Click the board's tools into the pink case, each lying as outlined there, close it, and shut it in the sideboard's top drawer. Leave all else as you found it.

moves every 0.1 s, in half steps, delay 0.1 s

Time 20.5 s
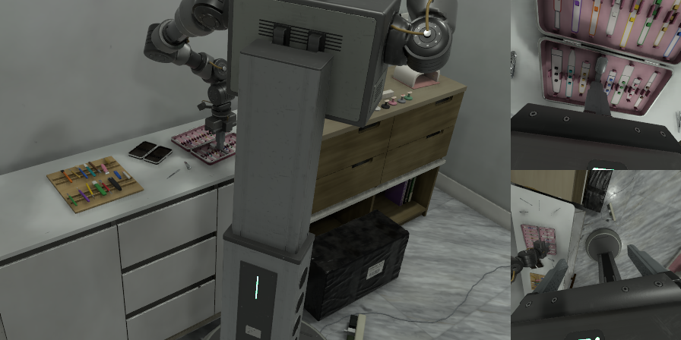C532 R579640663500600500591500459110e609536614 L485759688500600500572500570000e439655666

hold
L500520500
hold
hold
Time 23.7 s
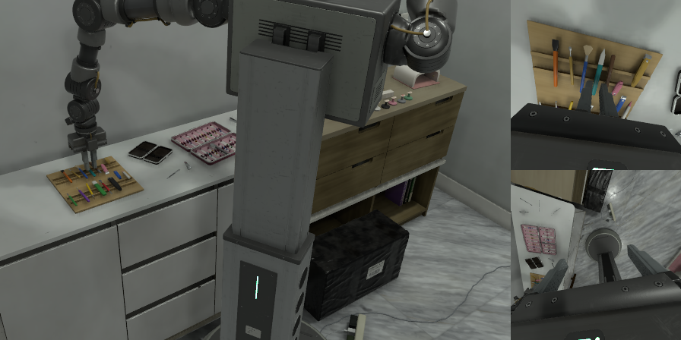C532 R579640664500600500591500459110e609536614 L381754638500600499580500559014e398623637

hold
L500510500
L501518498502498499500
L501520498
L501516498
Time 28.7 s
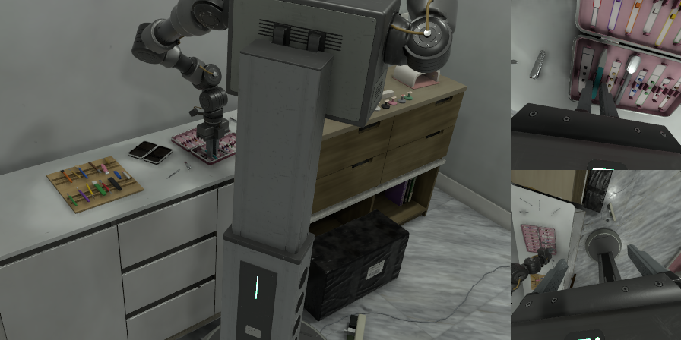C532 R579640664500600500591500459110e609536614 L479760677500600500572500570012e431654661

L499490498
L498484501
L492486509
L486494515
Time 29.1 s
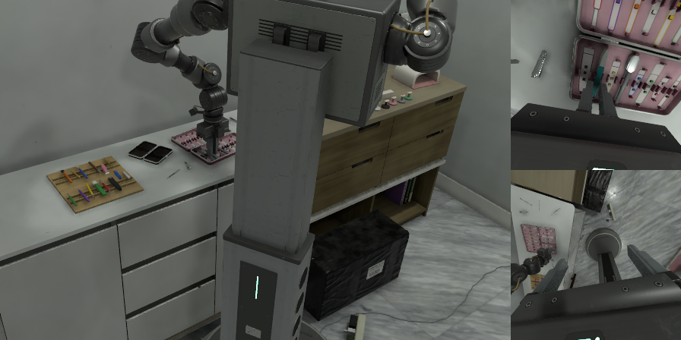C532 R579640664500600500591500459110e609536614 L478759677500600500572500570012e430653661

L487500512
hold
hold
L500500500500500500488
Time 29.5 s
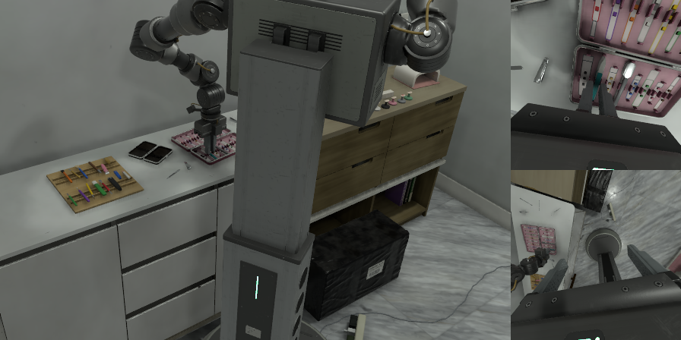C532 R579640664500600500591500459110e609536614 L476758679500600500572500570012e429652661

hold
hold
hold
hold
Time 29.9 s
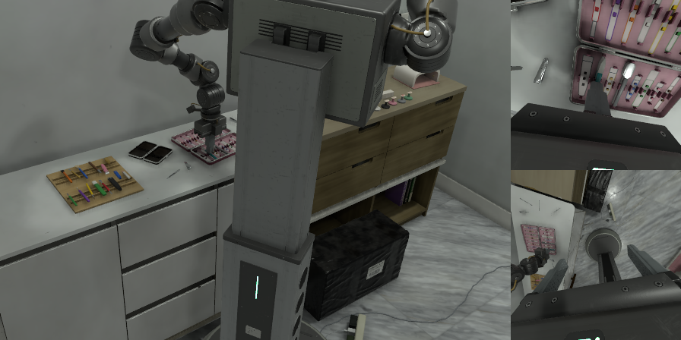C532 R579640664500600500591500459110e609536614 L476758679500600500572500570000e429652661

L502506499
L502512499
L500518500
L500520500
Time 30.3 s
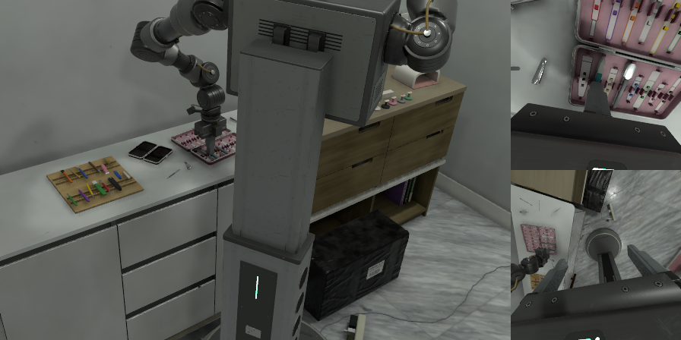C532 R579640664500600500591500459110e609536614 L476760679500600500572500570000e430652661

L500520500
hold
hold
L498506501
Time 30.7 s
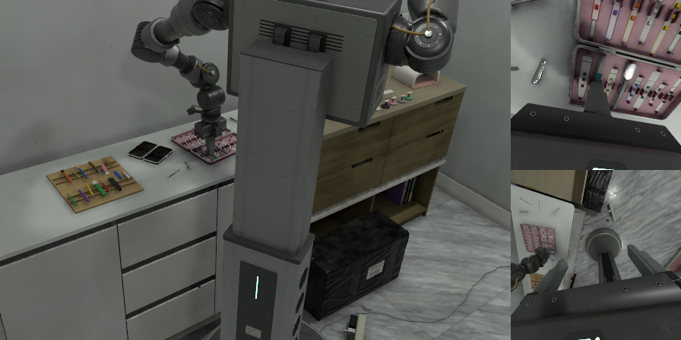C532 R580640663500600500591500459110e609536614 L476760679500600500572500570000e430653661

L496492499500496500500
L477472492500480500500
L454456485500458500514
L433456478500440500500e439450479
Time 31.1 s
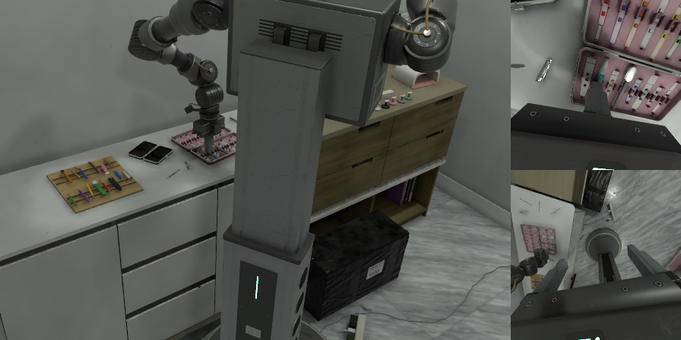C532 R580640664500600500591500459110e609536614 L474757679500600500565500576000e428651661

L423464473500430500500e438446473
L419474472500426500500
L419482474500424500500
L417490475500422500500
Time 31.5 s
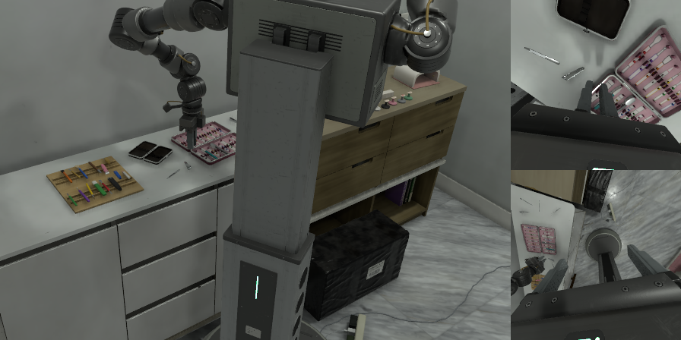C532 R579640663500600500591500459110e609536614 L459750673500600500523500597014e416641655

L417496475500424500500
L419498472500426500500
L417500473499424498500
L419500474499424498500
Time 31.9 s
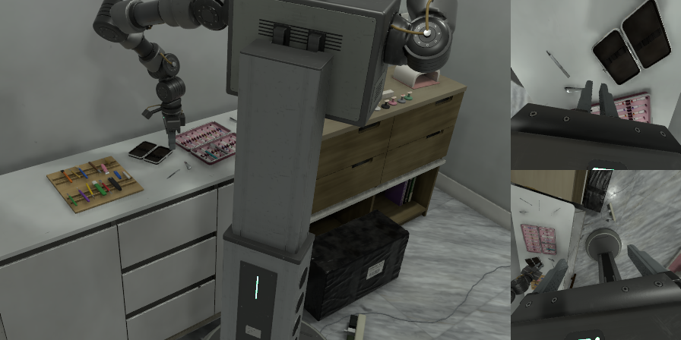C532 R579640664500600500591500459110e609536614 L442749668500600500470500595014e407633649

L417500475500426500500
L419498474500426500500
L417498473500424500500
L419500472500424500500
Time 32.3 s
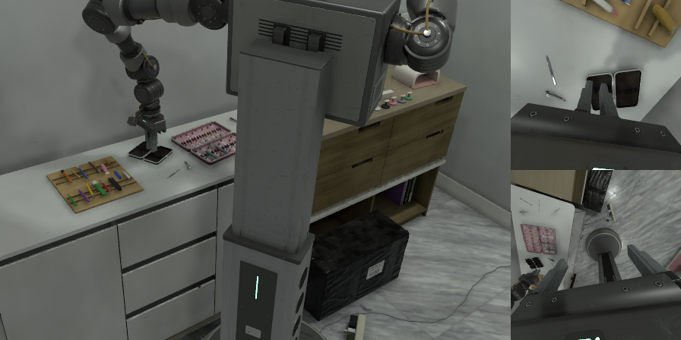C532 R579640664500600500591500459110e609536614 L425749663500600500426500567014e402625644

L419500472500424500500
L419500474500424500500
L419500474500426500500
L417500473500426500500
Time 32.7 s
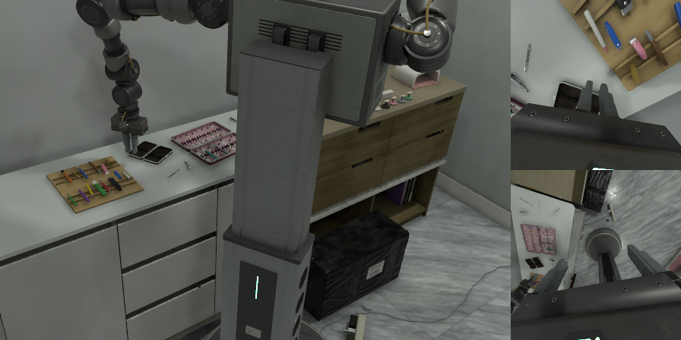C532 R579640663500600500591500459110e609536614 L409749657500600500402500520014e400620642

L415502473500424500500
L417504473500424500500
L419508474500424500500
L424512475501428502500
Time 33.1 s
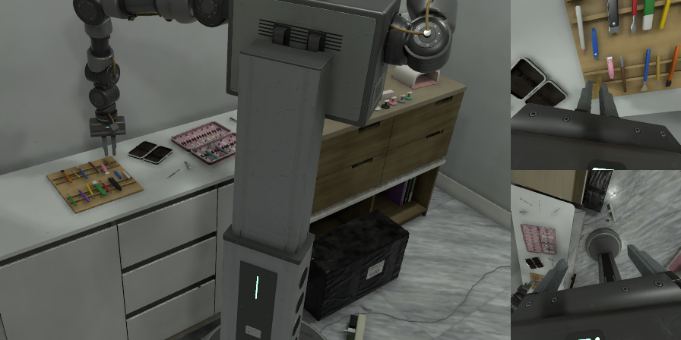C532 R579640664500600500591500459110e609536614 L392750652500600500405500469014e398618640

L432514476501436502500
L453516483500456500500
L474518491500474500500
L491514497
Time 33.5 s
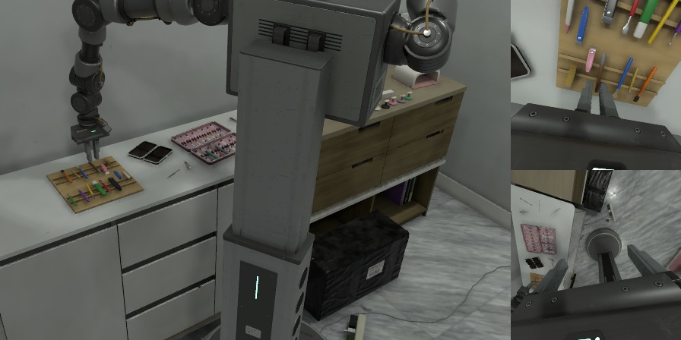C532 R579640664500600500591500459110e609536614 L381753648500600500424500435014e398622637

hold
hold
hold
hold
L500508500
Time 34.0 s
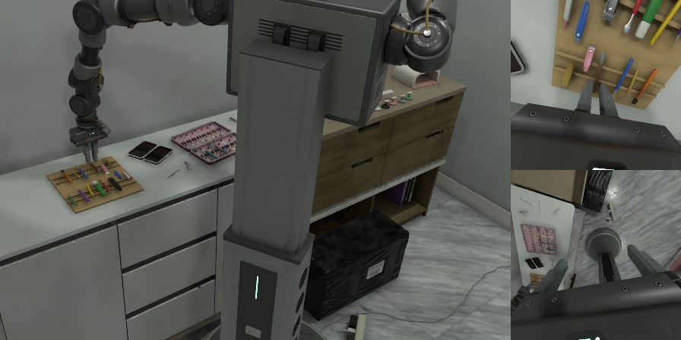C532 R579640664500600500591500459110e609536614 L380754648500600500425500433014e398625636

L500516500
L502520499
L500516500
L502510499
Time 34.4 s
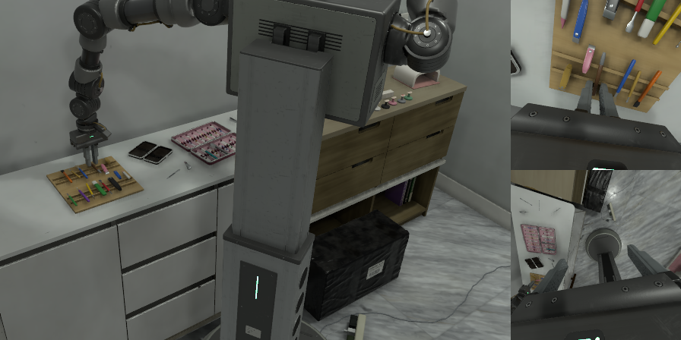C532 R579640664500600500591500459110e609536614 L380757648500600500425500433014e399627636

L500504500500500500486
hold
L500500500
hold
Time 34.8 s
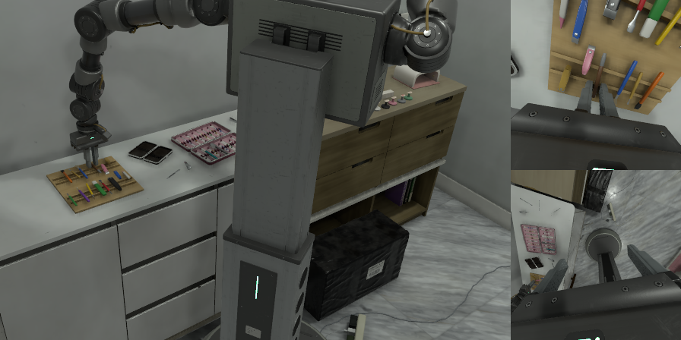C532 R579640664500600500591500459110e609536614 L380758648500600500425500433008e399629635

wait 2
L500498500
L502488499
L507474502500504500500
L531466514500522500500
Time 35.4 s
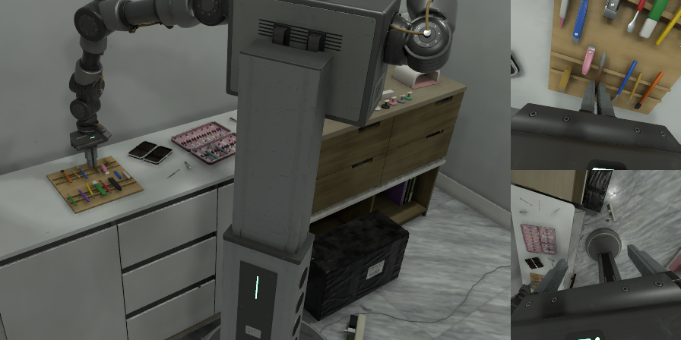C532 R579640664500600500591500459110e609536614 L380757648500600500425500433006e399628635

L562468527500544500500
L591474538500562500500
L603480544500572500500
L608488547500576500500
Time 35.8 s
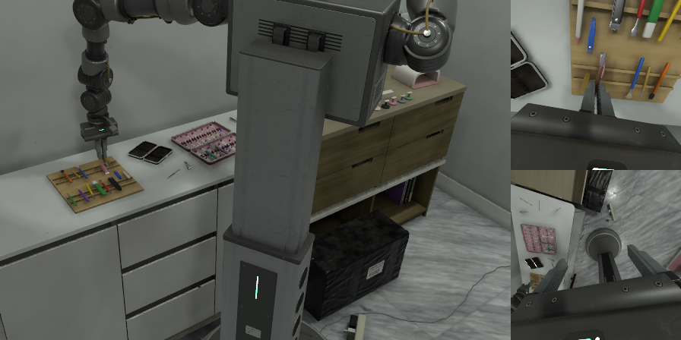C532 R579640663500600500591500459110e609536614 L390751652500600500411500455006e399620639

L608494547500576500500
L607498545498576499500
L607498545498576499500
L608500547500576500500e523534527
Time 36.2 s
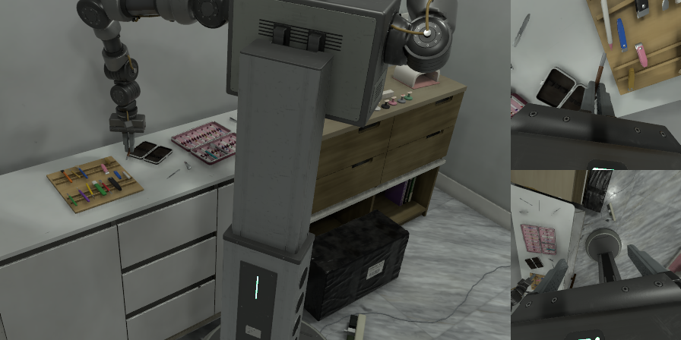C532 R579640664500600500591500459110e609536614 L411750662500600500400500506006e400622642

L606500546500576500500
L608500547500576500500
L609500544500576500500
L606500546500574500500
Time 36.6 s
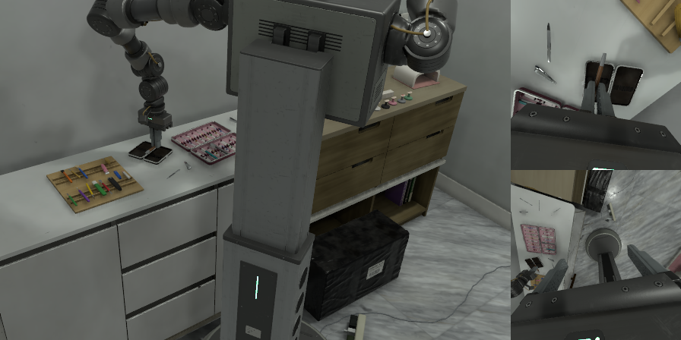C532 R579640664500600500591500459110e609536614 L433750671500600500417500556006e405629647

L607500545500574500500
L607500545500574500500
L610500546500576500500
L606500547500576500500
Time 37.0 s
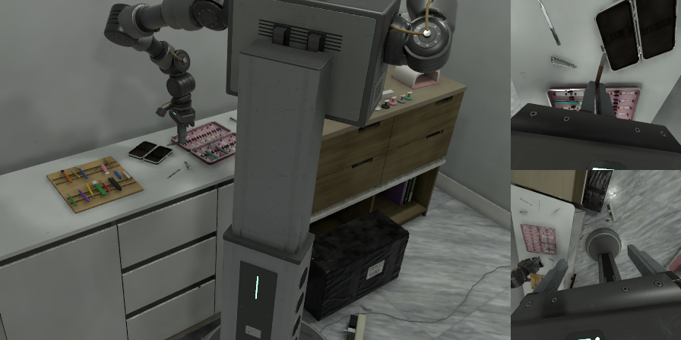C532 R579640664500600500591500459110e609536614 L454750680500600500456500590006e415639655

L607500545500576500500
L606500546501576502500
L607502545501576502500
L607506545500576500500
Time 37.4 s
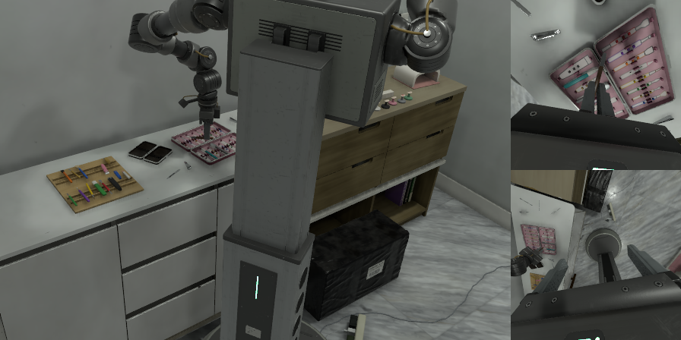C532 R579640664500600500591500459110e609536614 L475750690500600500507500600006e430648665

L607510545500574500500
L601518543502570499500e601514543
L586524537502562499500
L560526526502544499500
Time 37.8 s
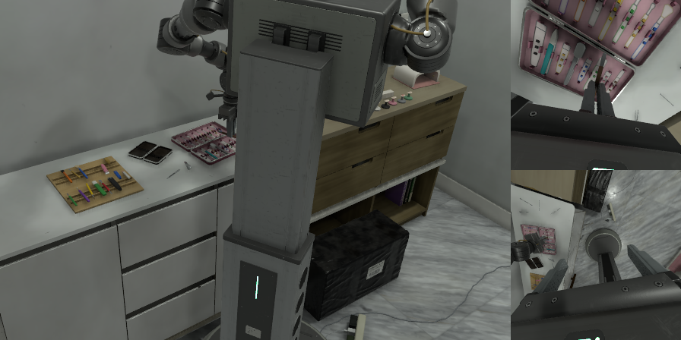C532 R579640664500600500591500459110e609536614 L496752699500600499555501583006e450652674

L531522514500522500500
L510514505
L502506501502502499500
hold
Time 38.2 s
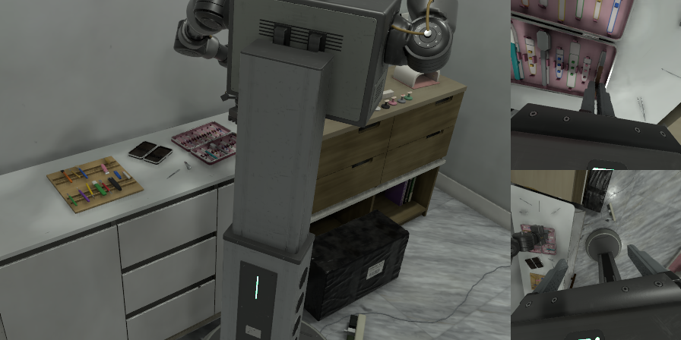C532 R580640664500600500591500459110e609536614 L505756703500600500571500570006e460654677

L499500498
hold
L500504500
L500510500500502500500
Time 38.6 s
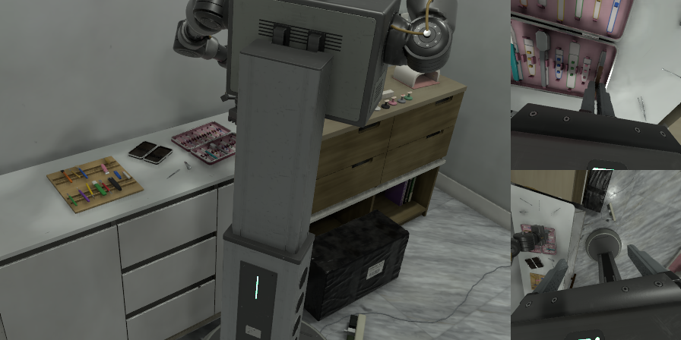C532 R579640664500600500591500459110e609536614 L505757703500600500571500570006e460654677

L499516498
L500516500
L502512499
L502508499
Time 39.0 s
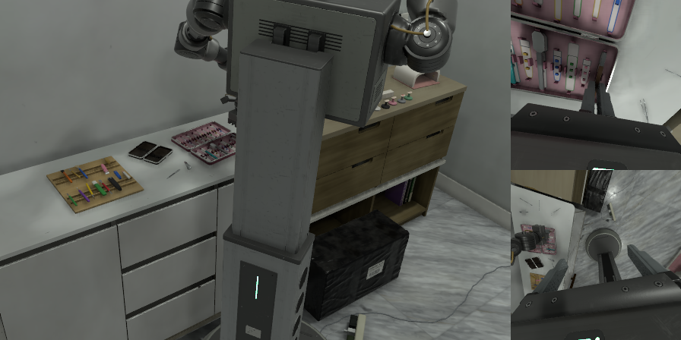C532 R579640664500600500591500459110e609536614 L505759703500600500572500569006e461655677

L499504498500500500510
L500502500500500500506
hold
L500500500
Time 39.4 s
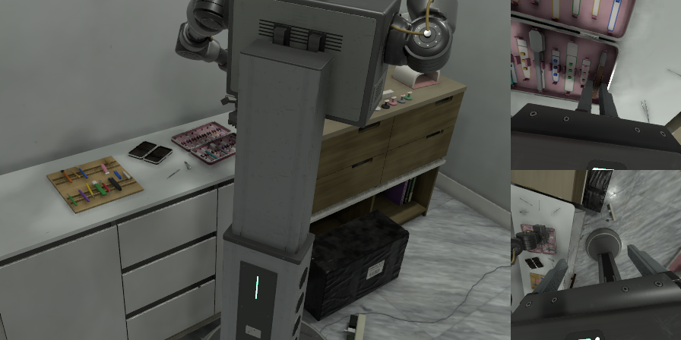C532 R580640663500600500591500459110e609536614 L505760702500600500572500569016e462656676

L500494500
L499482498
L495480504
L487488512
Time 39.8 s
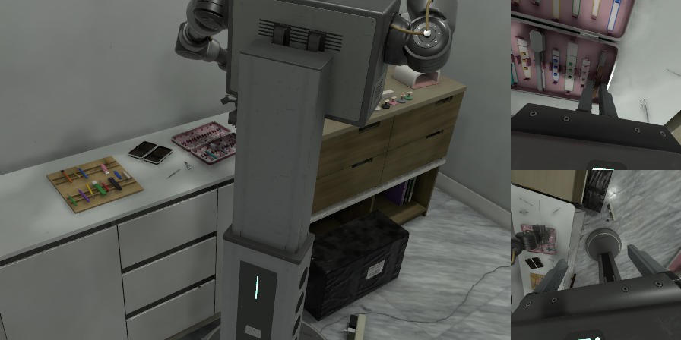C532 R579640664500600500591500459110e609536614 L505759703500600500572500569012e461655677

L486498517
hold
hold
hold
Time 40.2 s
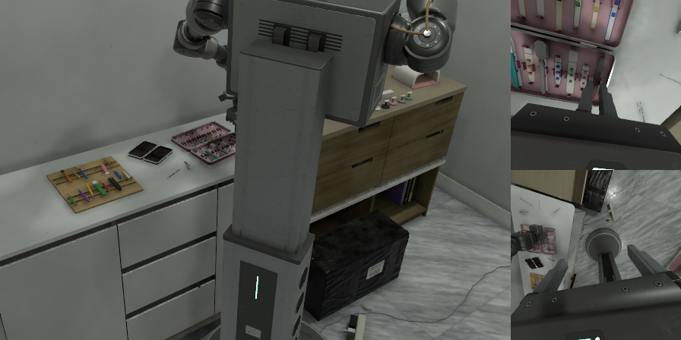C532 R579640664500600500591500459110e609536614 L503758705500600500572500569012e460654677

L500500500500500500488
hold
hold
hold
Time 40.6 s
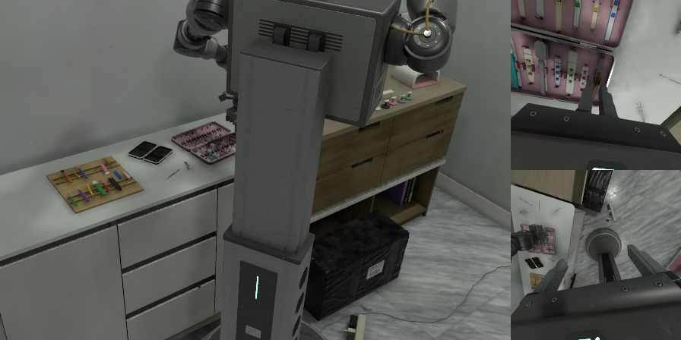C532 R579640664500600500591500459110e609536614 L503758705500600500572500569012e460654677

hold
hold
hold
hold
L499502498
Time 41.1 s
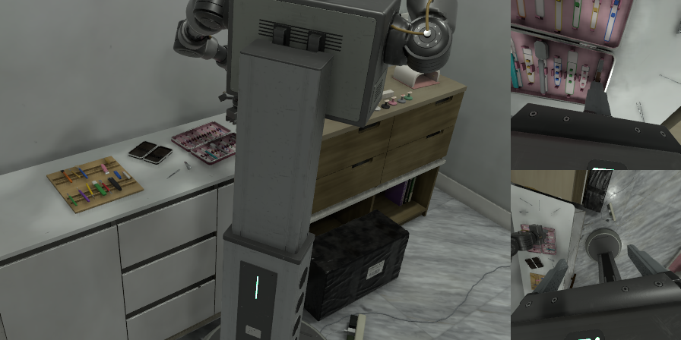C532 R579640664500600500591500459110e609536614 L503758705500600500572500569000e460654677

L500510500
L500516500
L500520500
L499520498
